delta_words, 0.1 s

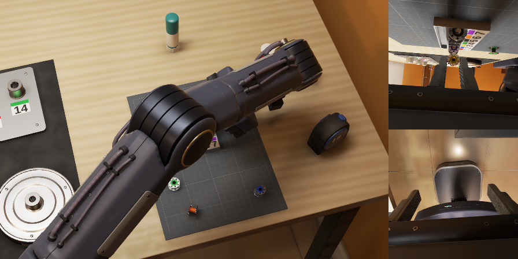R 129 828 142, 0 100 0, 35 0 -94, 110. L 3 993 585, -81 55 -22, 26 0 -97, 20. Camera 1042, 1 86 50, 100 -2 0

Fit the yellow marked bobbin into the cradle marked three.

R right 0 tipaway 0 L right 1 down 10 tipright 1 close 3
